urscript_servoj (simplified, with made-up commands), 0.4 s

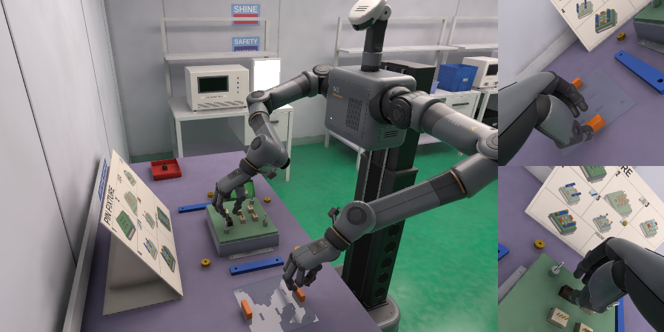R joints 74 18 -84 85 35 -79 95, 606 117 957, 5 -2 -100, 100 -7 5, 19, tips 17 29 124, 25 65 125, 6 65 124, -13 40 66. L joints -8 88 -27 114 28 -24 59, 514 410 902, 13 -1 -99, -99 6 -13, 24, tips 17 -27 124, 25 -67 124, 6 -67 124, -13 -41 66. Torso joints 709. Camera 862 952 1521, -32 -84 -43, -93 36 0
right: servoj([1.2998, 0.3110, -1.4596, 1.4754, 0.6152, -1.3736, 1.6581])
right: rq_move(204)
right: set_thumb([0.017, 0.029, 0.124])
right: set_index([0.025, 0.065, 0.125])
right: set_middle([0.006, 0.065, 0.124])
right: set_ring([-0.013, 0.040, 0.066])
left: servoj([-0.1386, 1.5414, -0.4795, 1.9965, 0.4894, -0.4121, 1.0360])
left: rq_move(192)
left: set_thumb([0.017, -0.027, 0.124])
left: set_index([0.025, -0.067, 0.124])
left: set_middle([0.006, -0.067, 0.124])
left: set_ring([-0.013, -0.041, 0.066])
set_torso([0.709])

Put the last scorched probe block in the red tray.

right: servoj([1.2814, 0.3000, -1.4727, 1.4590, 0.5936, -1.3573, 1.6689])
right: rq_move(203)
right: set_ring([-0.013, 0.041, 0.066])
left: servoj([-0.1371, 1.5412, -0.4809, 1.9956, 0.4911, -0.4115, 1.0348])
left: set_middle([0.006, -0.067, 0.125])
